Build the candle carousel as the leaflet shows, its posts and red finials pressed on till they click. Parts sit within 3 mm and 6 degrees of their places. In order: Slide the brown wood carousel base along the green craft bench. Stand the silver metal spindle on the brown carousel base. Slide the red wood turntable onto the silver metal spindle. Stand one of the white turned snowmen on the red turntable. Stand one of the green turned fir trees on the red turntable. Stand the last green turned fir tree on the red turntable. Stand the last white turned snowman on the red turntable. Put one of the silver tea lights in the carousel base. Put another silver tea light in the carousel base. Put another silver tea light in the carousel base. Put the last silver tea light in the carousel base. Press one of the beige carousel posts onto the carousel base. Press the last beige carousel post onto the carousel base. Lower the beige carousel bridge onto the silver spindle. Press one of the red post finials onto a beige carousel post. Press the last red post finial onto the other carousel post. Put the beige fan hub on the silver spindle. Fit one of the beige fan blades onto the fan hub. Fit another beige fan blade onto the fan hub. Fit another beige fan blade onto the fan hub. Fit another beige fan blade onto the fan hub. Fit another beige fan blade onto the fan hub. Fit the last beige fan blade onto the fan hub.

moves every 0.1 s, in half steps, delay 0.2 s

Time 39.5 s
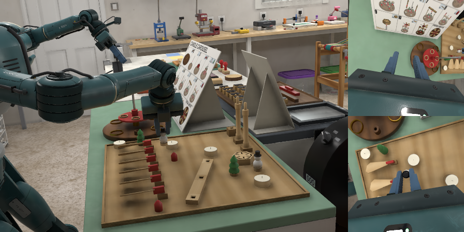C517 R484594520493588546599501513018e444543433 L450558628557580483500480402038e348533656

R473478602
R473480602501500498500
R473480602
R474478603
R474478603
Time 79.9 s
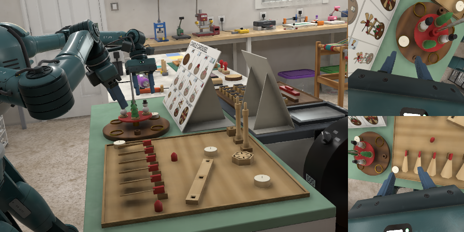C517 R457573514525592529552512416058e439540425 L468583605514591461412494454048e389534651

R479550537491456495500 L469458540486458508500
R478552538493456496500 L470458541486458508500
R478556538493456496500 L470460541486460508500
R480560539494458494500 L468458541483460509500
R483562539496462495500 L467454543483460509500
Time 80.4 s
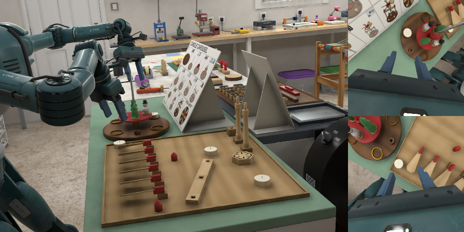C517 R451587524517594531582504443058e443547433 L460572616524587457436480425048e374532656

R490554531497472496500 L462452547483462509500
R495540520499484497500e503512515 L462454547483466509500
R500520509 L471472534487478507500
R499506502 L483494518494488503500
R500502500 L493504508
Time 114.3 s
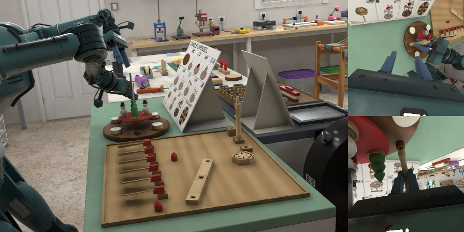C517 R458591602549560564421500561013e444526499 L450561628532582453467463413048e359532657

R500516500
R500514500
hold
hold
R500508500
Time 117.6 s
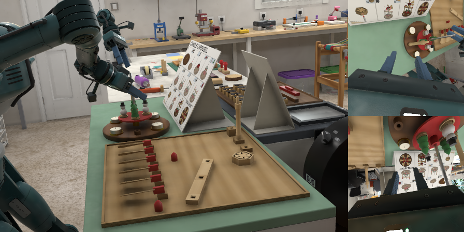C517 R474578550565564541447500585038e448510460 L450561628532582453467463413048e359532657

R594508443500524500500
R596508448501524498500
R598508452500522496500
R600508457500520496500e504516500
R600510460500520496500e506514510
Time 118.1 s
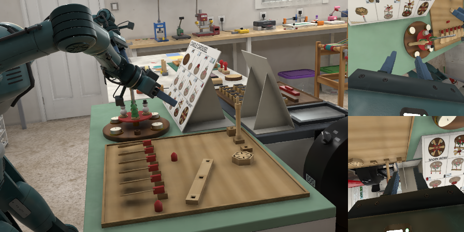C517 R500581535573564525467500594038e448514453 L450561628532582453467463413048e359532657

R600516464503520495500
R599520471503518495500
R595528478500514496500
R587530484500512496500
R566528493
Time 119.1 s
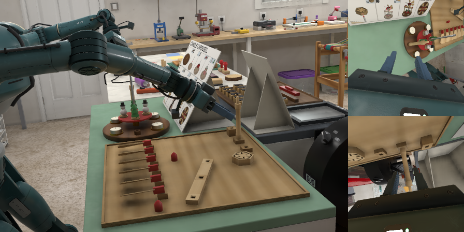C517 R537590525580559511486500599038e451527464 L450561628532582453467463413048e359532657

R512510502
R525518505
R529522505
R526518503
R521516503
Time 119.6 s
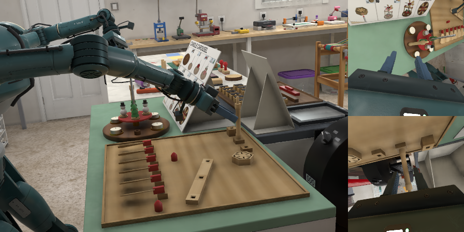C517 R542594526580559511486500599038e451531468 L450561628532582453467463413048e359532657

R519514504
R512510502
hold
hold
R498500499501500498462
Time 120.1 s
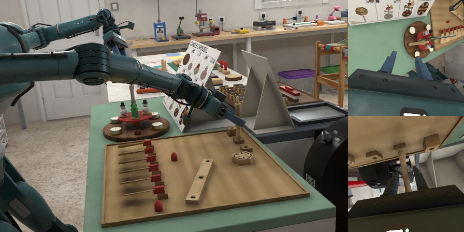C517 R545596527580559511486500599038e451535472 L450561628532582453467463413048e359532657

hold
hold
hold
hold
hold
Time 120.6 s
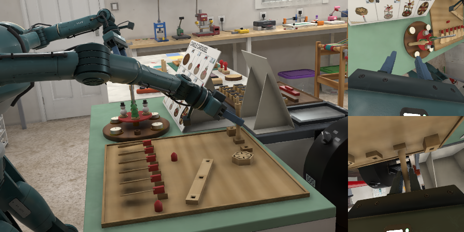C517 R545596526580559511486500599013e451535471 L450561628532582453467463413048e359532657

hold
hold
R502482501
R497466501
R475458500
R449462501
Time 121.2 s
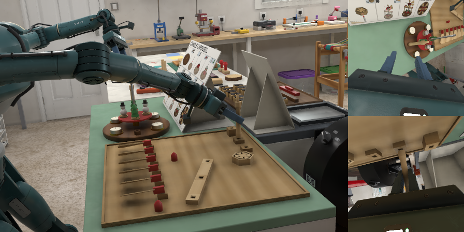C517 R545593526580559511486500599013e451533470 L450561628532582453467463413048e359532657

R427464507
R412470515
R402478523
R402484528e494466494
R402490532
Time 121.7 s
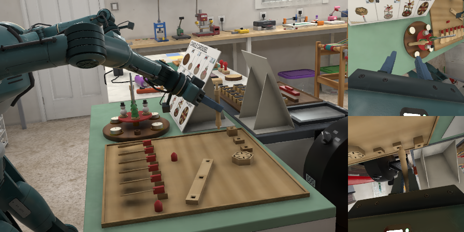C517 R525584529580558512486500599013e450521461 L450561628532582453467463413048e359532657

R402494536
R402496539
R403498537
R403498537
R402498539
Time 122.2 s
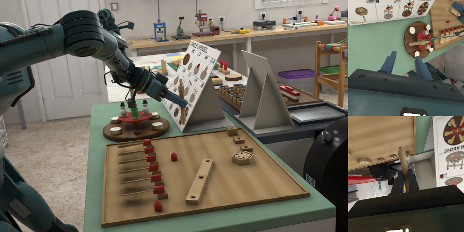C517 R499582538580558511486500599013e449516464 L450561628532582453467463413048e359532657

R404498540
R406502537
R409508536
R420518533
R446526522
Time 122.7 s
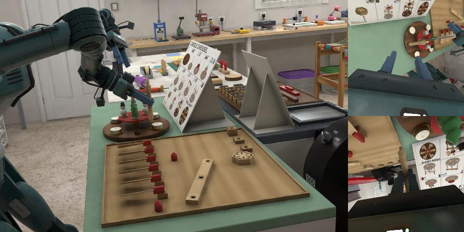C517 R473582548580558511486500599013e449516477 L450561628532582453467463413048e359532657

R473528512
R491518504
hold
hold
R501504498
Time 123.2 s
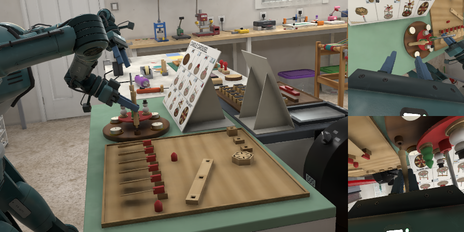C517 R465587552580558511486500599013e448519484 L450561628532582453467463413048e359532657

R501510498
R500512500
R500512500
R500514500
R500516500
R500520500
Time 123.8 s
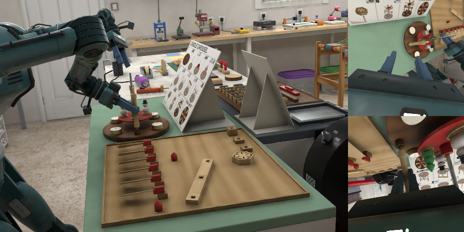C517 R465590551580558511486500599013e448521485 L450561628532582453467463413048e359532657

R500520500
R500514500
hold
hold
R500508500
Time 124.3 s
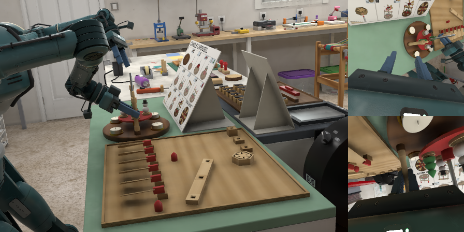C517 R465592551581558511486500599013e448523486 L450561628532582453467463413048e359532657

R500504500
R500500500
R500498500
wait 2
R500500500
R500502500499500502517
hold
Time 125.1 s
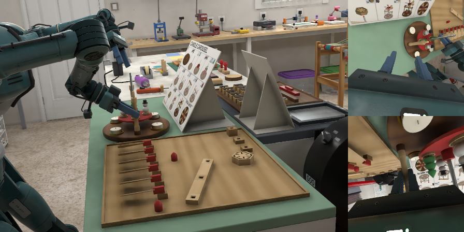C517 R465592551581558511486500599013e448522486 L450561628532582453467463413048e359532657

hold
hold
hold
hold
R481486496
R464472491502502501516
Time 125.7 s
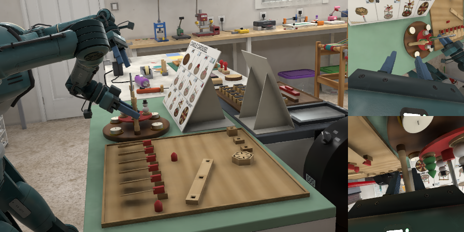C517 R465592551580559511486500599030e448522486 L450561628532582453467463413048e359532657

R458462469510506506500
R467460445519512511500
R494474425527518517500
R523490419532522520500
R537502422533524523500
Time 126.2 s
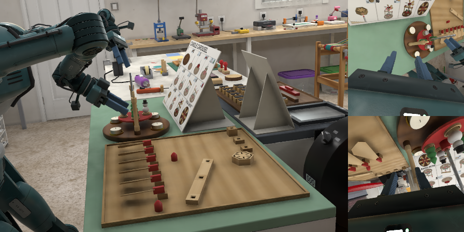C517 R458584541576563513495487599046e450518474 L450561628532582452467463413048e359532657

R539508430535526524500
R540510437532528525500
R540510440530528524500
R539508442530528524500
R537510443529528526500
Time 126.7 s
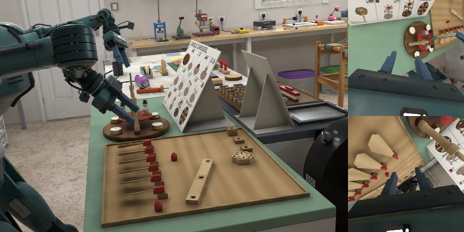C517 R468585522564575516525459588046e447523442 L450561628532582452467463413048e359532657

R536510444529528526500
R535508446527530525500
R535508446525532525500
R534508448524532527500
R534508448524532527500e471504461
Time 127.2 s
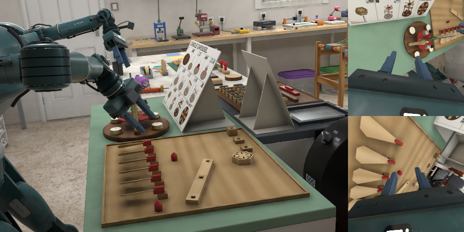C517 R478588507551584521557449564046e438528422 L450561628532582453467463413048e359532657

R534508448522532526500
R535508446522532526500
R533508445519532527500
R536508444518534529500
R537508443517534528500
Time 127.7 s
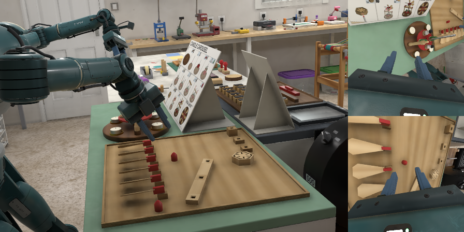C517 R487590493536590526585457532046e431530413 L450561628532582453467463413048e359532657

R539508439516534529500
R540508437516534529500
R543508435513536530500
R545510431511536529500
R550516432509534528500
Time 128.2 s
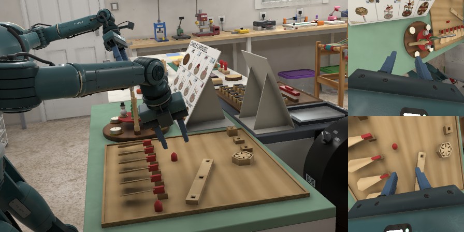C517 R498592476519593530598481496046e429533412 L450561628532582453467463413048e359532657

R549524433507530525500
R537530454505520516500
R522532480
R509522496
hold
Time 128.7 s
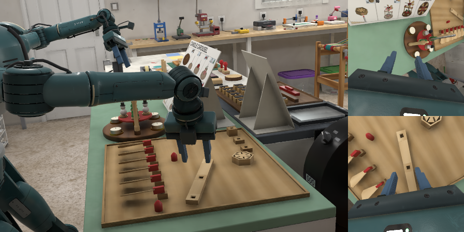C517 R509599463508594533597500475046e434537417 L450561628532582453467463413048e359532657

R501500498
hold
R502502501
R502516505
R503530511
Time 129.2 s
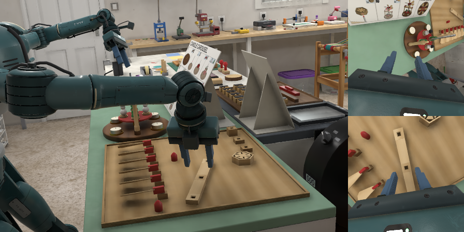C517 R509600463509594533597500475046e434537417 L450561628532582453467463413048e359532657

R505534512e509506512
R503530511
R503526511500502500500
R501524507
R500516504
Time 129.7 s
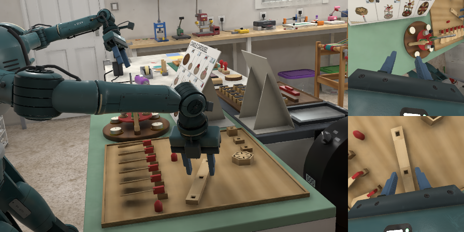C517 R510607466509594533597500474046e436540420 L450561628532582453467463413048e359532657

hold
hold
R500498500500500500470
hold
hold
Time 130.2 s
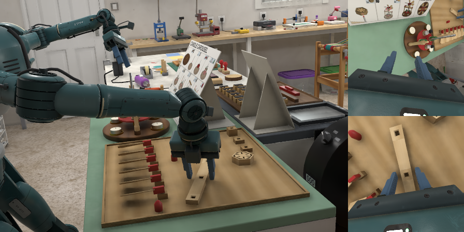C517 R510609466509594533597500474039e437540421 L450561628532582453467463413048e359532657

hold
hold
hold
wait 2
R501480503
R498456512
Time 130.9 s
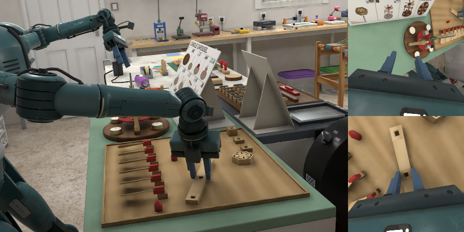C517 R510609466509594533596500474027e436540421 L450561628532582453467463413048e359532657

R494442540500496500500
R487440568500494500500
R484446590499492502500
R482452598499492502500
R482456602500492500500
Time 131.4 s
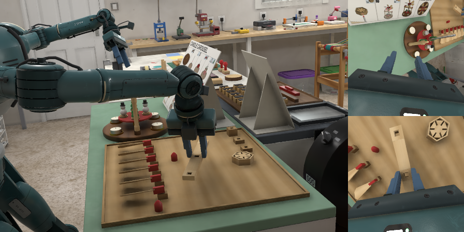C517 R507596479508594533597500477027e439535423 L450561628532582453467463413048e359532657

R480458601500490500500
R480458601502490501500
R479458603502490501500e522474554
R475458601500490500500
R470458598500488500500
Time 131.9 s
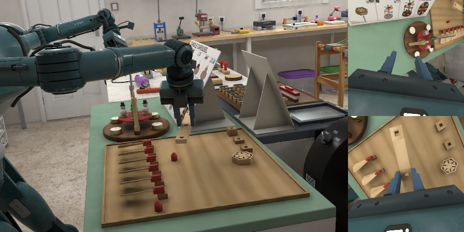C517 R502584507504594533599501486027e445529436 L450561628532582453467463413048e359532657

R466458598501488498500
R461456595500488500500
R455456592500488500500
R450458589500488500500
R447458587500490500500
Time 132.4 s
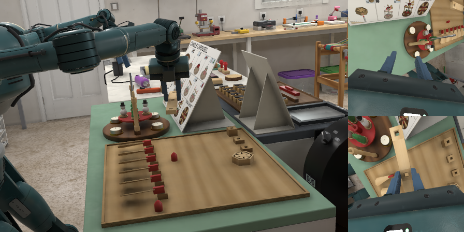C517 R492573533501594533600500497027e449523452 L450561628532582453467463413048e359532657

R441456584502490501500
R438456582502490501500
R436458581500490500500
R436458581500490500500
R436460581500492500500e487466568
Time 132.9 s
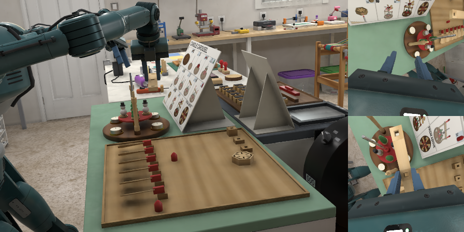C517 R476561556498594533600500506027e450516468 L450561628532582453467463413048e359532657

R437466579500492500500
R442476575500494500500
R458498554502496501500
R476516530
R491516511
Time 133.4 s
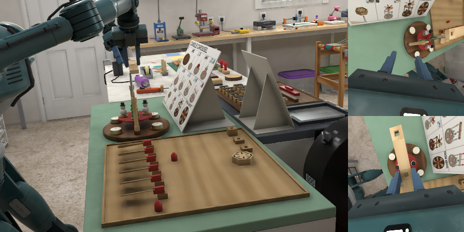C517 R460555576495594533599500513027e446511484 L450561629532582453467463413048e359532657

R498506503
hold
hold
R500506500
R498510499
R498512499
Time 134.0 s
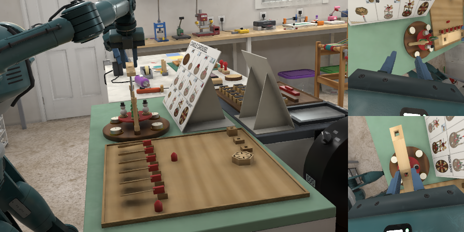C517 R460556577495594533599501513027e446512485 L450561628532582453467463413048e359532657

R501512498
R503514499
R502514501
R500508500
hold
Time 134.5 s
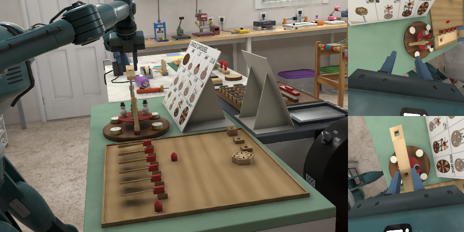C517 R460560577495594533599501513027e447514485 L450561628532582453467463413048e359532657

hold
hold
R500516500
R500532500
R500536500
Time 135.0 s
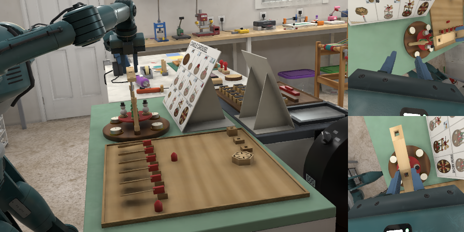C517 R460562577495594533599500513027e447514485 L450561628532582453467463413048e359532657

R500528500
R500522500
R500516500
R500516500
R500520500
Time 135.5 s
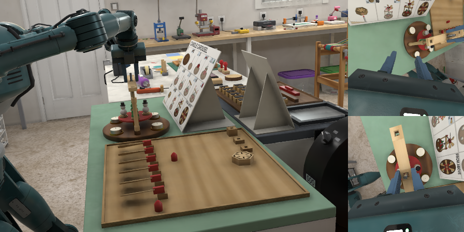C517 R459569577495594533599501513027e448518484 L450561628532582453467463413048e359532657

R500524500
R501524498
R501516498
R500504500
hold
